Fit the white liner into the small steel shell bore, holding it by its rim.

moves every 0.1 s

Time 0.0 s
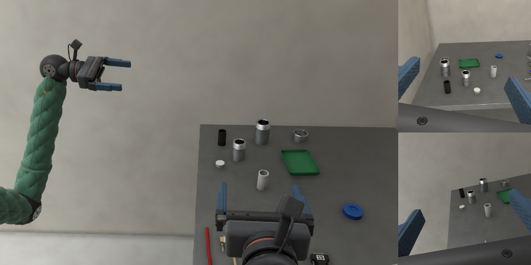C531 R526591351507507599600497493110e533633179 L444590478600507495493525403110e347699446

R499500499 L499500499
L502502498
L507504496
L517507491500500501500
L527511486499500502500
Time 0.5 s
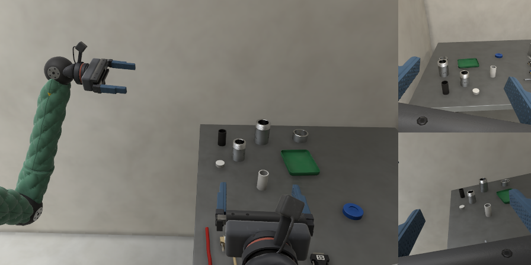C531 R526591351507507599600497493110e533633179 L448591476600508495493525403110e348700445

L536516483498499505500
R499501499 L542519480498498507500e516496506
L545520479497498508500e520494508
L546520478497498509500e523493509
L545520479497498509500
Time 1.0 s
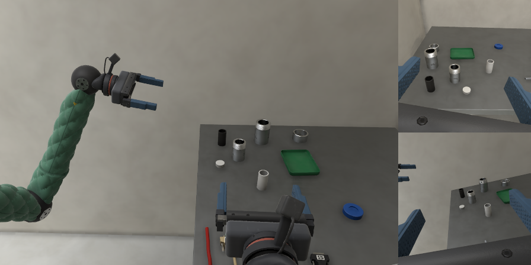C531 R527591351507507599600498493110e533633179 L470601466598520497493519402110e356698448

L544520479497498509500
L546521478496499509500
L546521478496498509500e538494504
L546521478497498509500e541495501
L546520478497498509486e542495499
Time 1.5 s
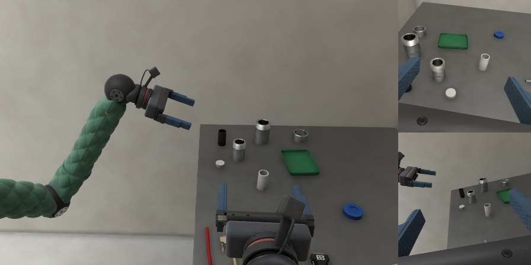C531 R527591351507507599600498493110e533633179 L495611455594535498494512401110e372695450

L545520479497498509500e541494498
L544521479497498509475e541495496
L545523480496498509500e542496493
L543524481496499508486e540496491
L544527481497499509500e539497489
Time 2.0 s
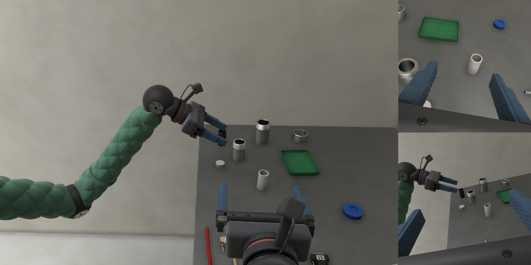C531 R527591350507507599600498493110e533633179 L520623445587550498495505400068e392693448

L542527483497498508486
L542529484497498507500
L540531485498499505500
L537530488499499503500
L531527491
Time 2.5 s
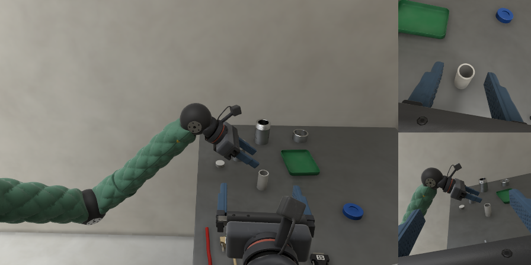C531 R527591350507507599600498493110e533633179 L544640437580560498498500400054e407693441

L523521494e513506486
L514515496
L506508499
L501503500
hold
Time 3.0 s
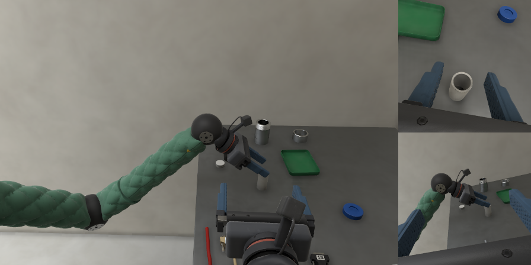C531 R527591350507507599600498493110e533633179 L550645435580559498498500400054e410695437

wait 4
L497500501
hold
hold
hold
L500502500
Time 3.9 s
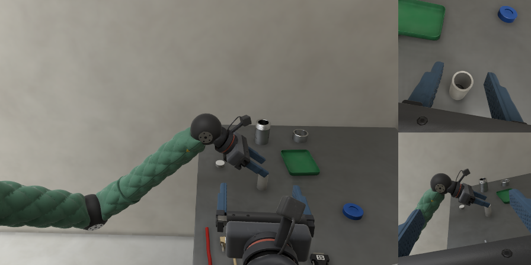C531 R527591350507507599600498493110e533633179 L549645435580559498498500400054e410695437

L501505500
L502507500
L502508500
L501508500
L500506500
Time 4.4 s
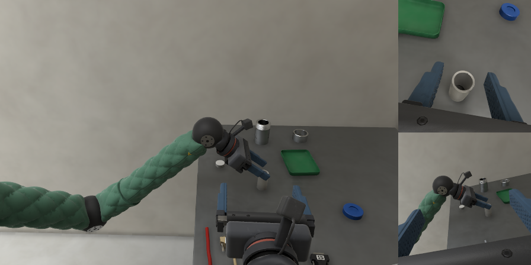C531 R527591350507507599600498493110e533633179 L551648435580559498498500400054e409696436

L499504500
hold
hold
L499500500500500500460
L499500500500500500460
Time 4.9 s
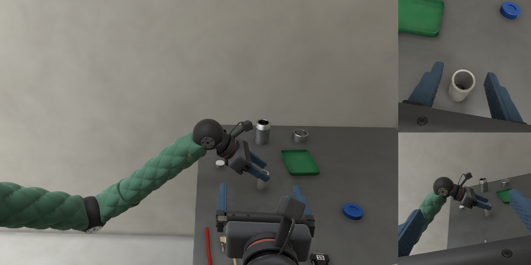C531 R527591350507507599600498493110e533633179 L551649435580559498498500400052e409696436

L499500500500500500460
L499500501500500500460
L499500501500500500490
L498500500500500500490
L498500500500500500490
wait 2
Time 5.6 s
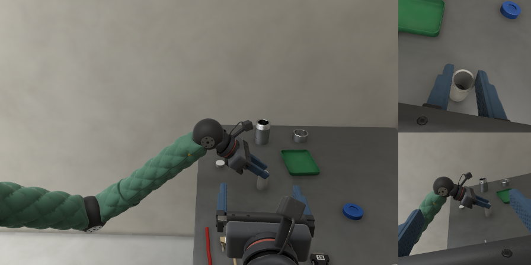C531 R527591350507507599600498493110e533633179 L551649435580560498498500400029e409696436

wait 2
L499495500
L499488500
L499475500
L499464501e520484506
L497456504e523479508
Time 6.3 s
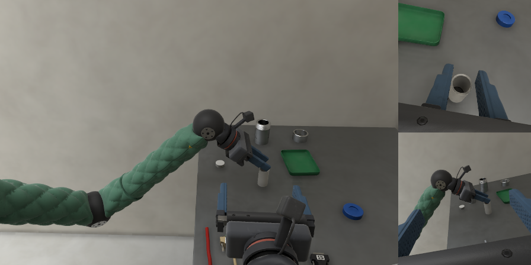C531 R527591350507507599600498493110e533633179 L551642435580560498498500400030e413692439

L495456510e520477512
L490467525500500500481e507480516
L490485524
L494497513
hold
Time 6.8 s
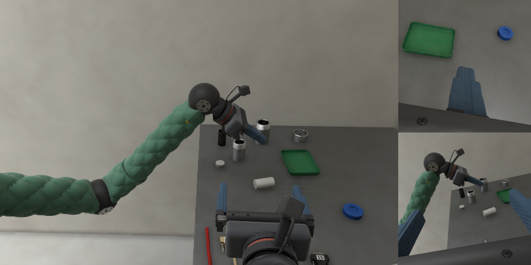C531 R526591351507507599600498493110e533633179 L548626443580560498498500400000e417684444

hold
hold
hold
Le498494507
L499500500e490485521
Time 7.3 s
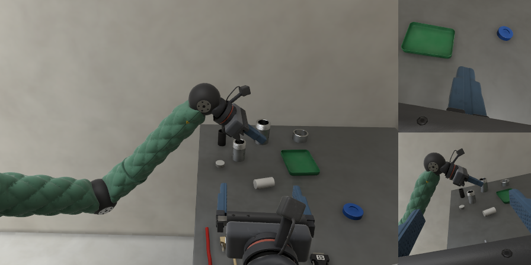C531 R527591350507507599600498493110e533633179 L548626443580560498498500400000e416684445

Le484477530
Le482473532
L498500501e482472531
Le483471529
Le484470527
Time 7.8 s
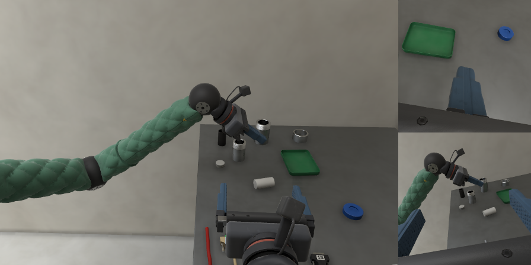C531 R527591350507507599600498493110e533633179 L548626443580560499498501400000e406670461

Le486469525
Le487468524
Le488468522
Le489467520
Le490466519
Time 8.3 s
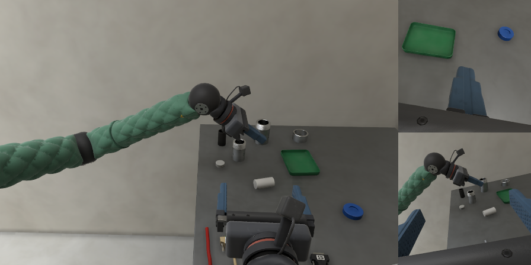C531 R527591351507507599600498493110e533633179 L548626443580560499498501400000e397654474

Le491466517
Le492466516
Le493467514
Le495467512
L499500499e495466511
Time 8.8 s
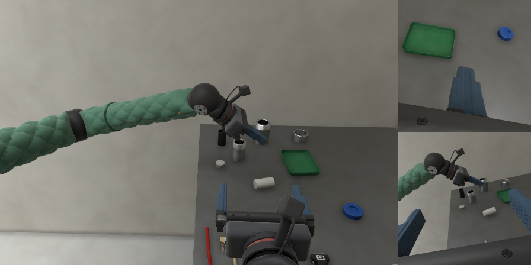C531 R527591351507507599600498493110e533633179 L548626443580560499498500400000e391636483

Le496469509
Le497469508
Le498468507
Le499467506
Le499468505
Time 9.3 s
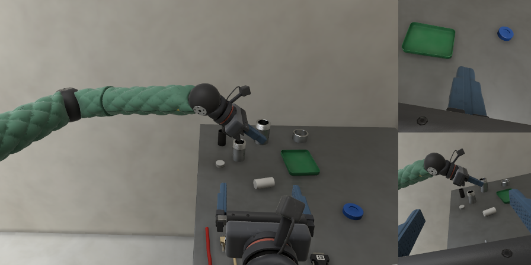C531 R527591351507507599600498493110e533633179 L548626443580560499498500400000e388619487

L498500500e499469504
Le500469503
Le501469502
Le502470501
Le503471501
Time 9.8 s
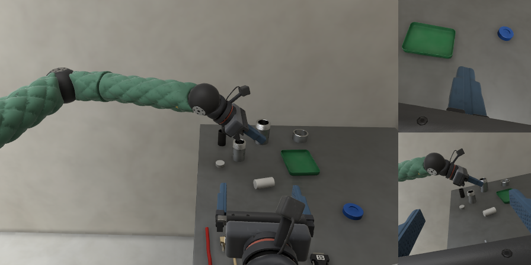C531 R527591351507507599600498493110e533633179 L548626443580560499498500400000e386602489

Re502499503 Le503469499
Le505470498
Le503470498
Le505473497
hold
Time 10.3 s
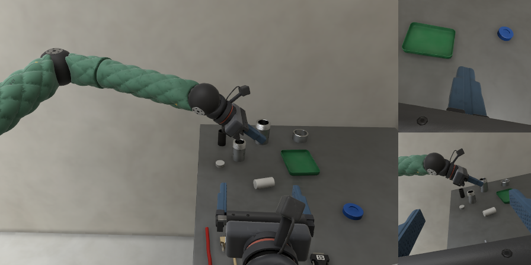C531 R527591351507507599600498493110e533632179 L548626443580559498498500400000e385586489

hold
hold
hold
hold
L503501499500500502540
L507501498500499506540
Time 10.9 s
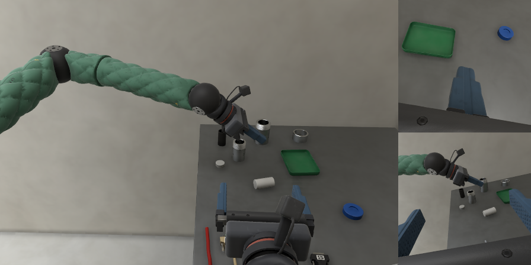C531 R527591351507507599600498493110e533632179 L548626443580560498498500400000e386585488

L510502497500498511540
L509503497500497515540
L508503497500496517527
L507503497500496518500
L507503497500496518500e538483484
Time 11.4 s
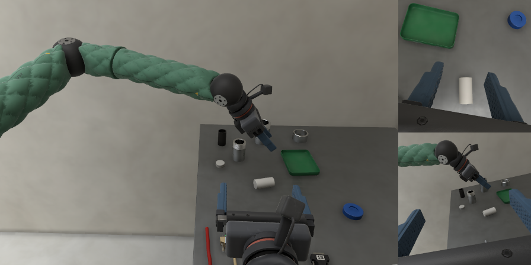C531 R527591351507507599600498493110e533632179 L553628442561579502503500400054e401577484

L507502497500496518500e538485483
L506502497500497518500e538488482
L506503497499496518500e538490481
L506504497499496517500
L506506497499496518500
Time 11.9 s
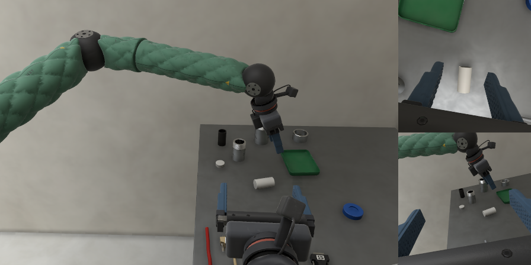C531 R527591350507507599600498493110e533632179 L557629441535593503509500400054e418570475

L505507497498497518500
L504508497498496518500
L502509498498496517500
L501510498498497517500
L499511499497497518500
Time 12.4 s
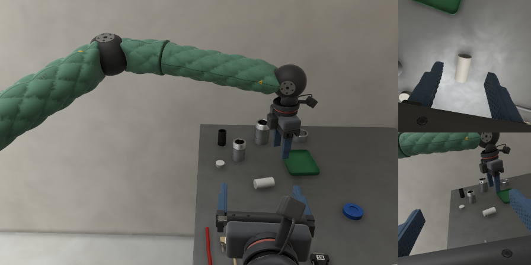C531 R527591350507507599600498493110e533632179 L560633439504600500516500401054e435570465

L498511498497496518500
L497512499497496517500
L496513499498497516500
L495517499498497514500
L496522499498498510500
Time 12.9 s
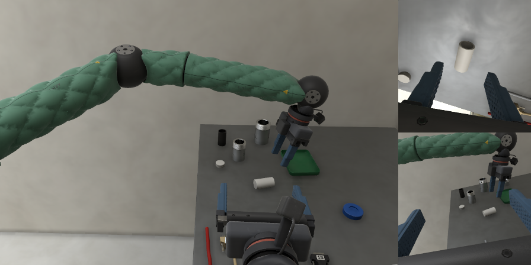C531 R527591350507507599600498493110e533632179 L559640438471595493522500403054e449576456

L497529500499499505500
L498533500
L498526500
L498517500
L499507500
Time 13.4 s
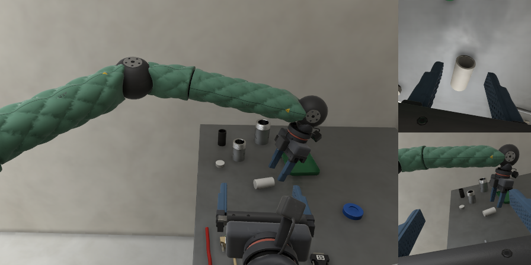C531 R527591351507507599600498493110e533632179 L559653438467594492523500403054e452583455

hold
hold
hold
L497505500499500502500
L495509499499501505500e512509489
L495514499499501506500e515512487
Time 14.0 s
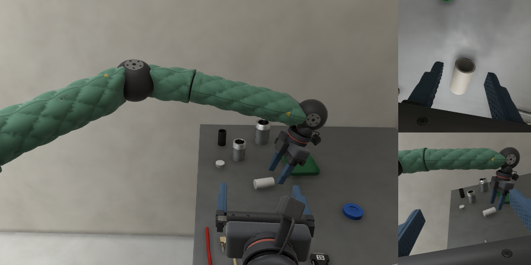C531 R527591350507507599600498493110e533632179 L558656438463593492523500403054e453585454

L496514499499501505500e513512488
L496514500499500503500
R498500500 L498511500
L499507500500500500500
L499503500
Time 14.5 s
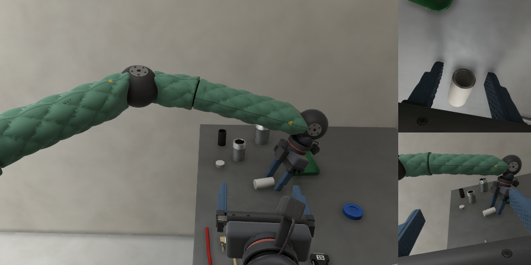C531 R527591350507507599600498493110e533632179 L557662437459591491522500403054e455588452

hold
L498501500500500500460
L498501500500500500460
L499500500500500500460
L499500500500500500467
